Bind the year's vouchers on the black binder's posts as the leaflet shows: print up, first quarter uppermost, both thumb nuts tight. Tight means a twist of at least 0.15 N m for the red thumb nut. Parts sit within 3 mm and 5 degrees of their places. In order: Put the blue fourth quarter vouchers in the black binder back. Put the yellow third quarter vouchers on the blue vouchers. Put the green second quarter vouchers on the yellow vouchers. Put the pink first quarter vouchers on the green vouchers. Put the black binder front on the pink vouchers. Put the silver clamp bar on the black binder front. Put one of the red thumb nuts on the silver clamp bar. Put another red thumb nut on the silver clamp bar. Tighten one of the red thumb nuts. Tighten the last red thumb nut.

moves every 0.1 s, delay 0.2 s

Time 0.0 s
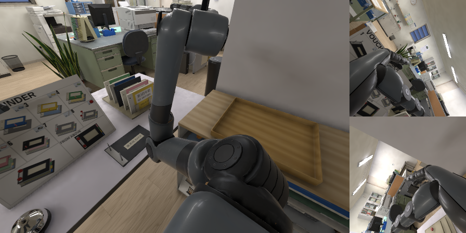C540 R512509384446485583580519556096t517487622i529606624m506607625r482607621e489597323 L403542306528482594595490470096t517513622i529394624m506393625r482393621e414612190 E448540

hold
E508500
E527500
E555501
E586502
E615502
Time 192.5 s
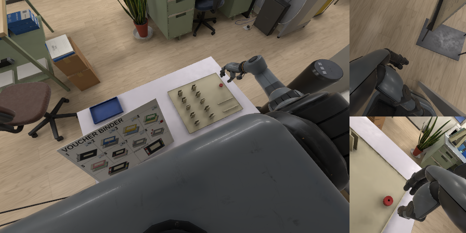C566 R583679396499600500445500584038t517519624i526574625m506574624r487541566e590597299 L442731170480571567525437574096t517513622i529394623m506393625r482393621e457596158 E475566

hold
hold
R499500500
hold
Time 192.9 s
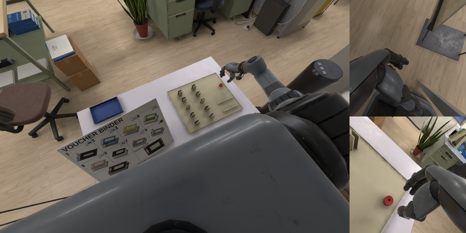C566 R583679396500600500445500584038t517519624i526574625m506574624r487541566e590597299 L442731170480571567525437574096t517513622i529394623m506393625r482393621e457596158 E475566

hold
R495507496t500502500i500498500m500499500
R491513492t500503500
R490515490t500508499i500496499m500497499r500500498
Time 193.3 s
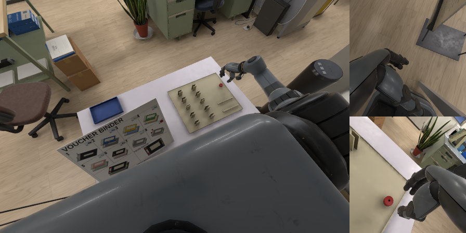C566 R583679397500600500445500584038t517519624i526574625m506574624r487541566e590597299 L442731170480571567525437574096t517513622i529394623m506393625r482393621e457596158 E475566

R492513492t500501500i500499500m500499500r500499500
R495513494r500500501
R498513497
R499511500
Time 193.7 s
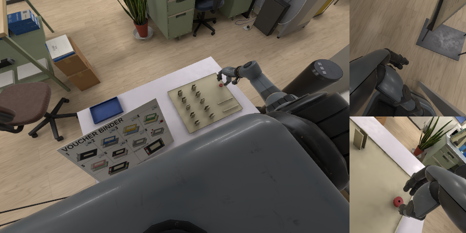C566 R579685393500600500445500584030t517525623i526571624m506572624r487540565e589599297 L442731170480571567525437574096t517513622i529394623m506393625r482393621e457596158 E475566

R499510500
hold
R500502500
hold
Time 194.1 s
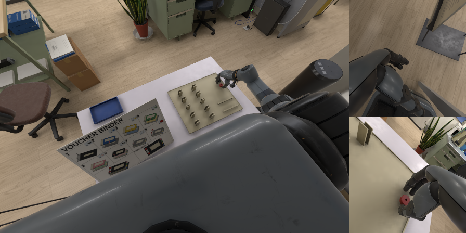C566 R578690392500600500445500584033t517522624i526572625m506572624r487541567e585601298 L442731170480571567525437574096t517513622i529394623m506393625r482393621e457596158 E475566

hold
R501500498i500499500
R502500497499501500500t500503500i500497500m500498500
Rt500508500i499491500m500492500
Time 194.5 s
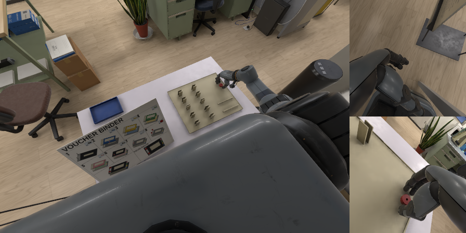C566 R579691392500600500445500584034t517522624i526572625m506572624r487541567e585601299 L442731170480571567525437574096t517513622i529394623m506393625r482393621e457596158 E475566

Rt500510500i499494500m500489500
Rt500505500i499494500m500495500
Rt500504500i500496500m500495500
Rt501509497i499494498m500497498r500500498
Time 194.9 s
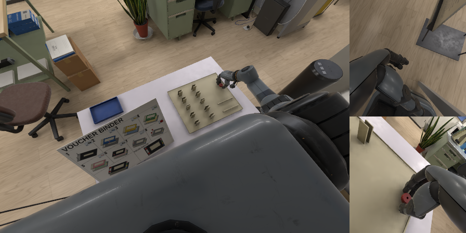C566 R579691392500600499446501584021t517528624i525565625m506566625r487541567e585601298 L442731170480571567525437574096t517513622i529394623m506393625r482393621e457596158 E475566

Rt502520493i499489496m500492496r500500497
Rt503525490i499487495m500490495
Rt502522492i499488496m500491496r500500497
Rt502523491i499486495m500490496r500500497
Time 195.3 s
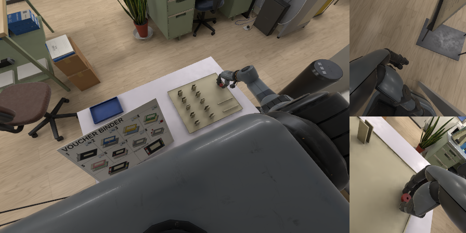C566 R579691391500600499446501584017t517530623i525564625m506563624r487541566e585601298 L442731170480571567525437574096t517513622i529394623m506393625r482393621e457596158 E475566

hold
Rr500500497
Rt502522492r500500497
Rt502521492i499487496
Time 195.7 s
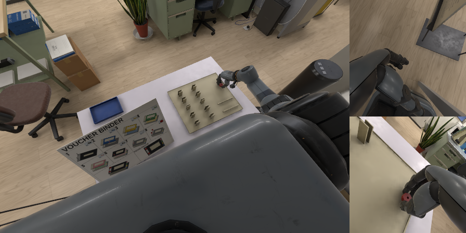C566 R579691392500600499446501584015t517532623i525564625m506563624r487541562e585601298 L442731170480571567525437574096t517513622i529394623m506393625r482393621e457596158 E475566

Rm500491497r500501497
R500500499t502520493i499488496
Rt502519493
Rt502518494m500491496r500501499
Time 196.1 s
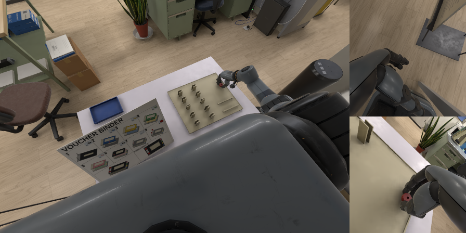C566 R579691392500600499446501584015t517532623i525564625m506563624r487541559e585601298 L442731170480571567525437574096t517513622i529394623m506393625r482393621e457596158 E475566

R500499500i499488496m500492496
Rt502517494r500501499
Rm500493497
R500493499
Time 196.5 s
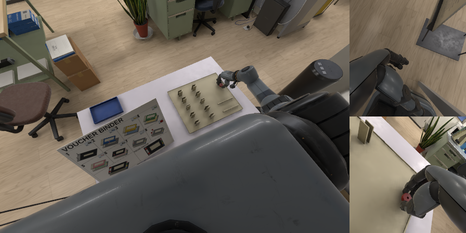C566 R579691391500600499446501584015t517531623i525564625m506563624r487542557e586601297 L442731170480571567525437574096t517513622i529394623m506393625r482393621e457596158 E475566

R499482498500499500500t502520493m500492497
R494474488500495500500t502521493i499487496m500491497e522494480
R485472473500489500500
R478472461500485501500
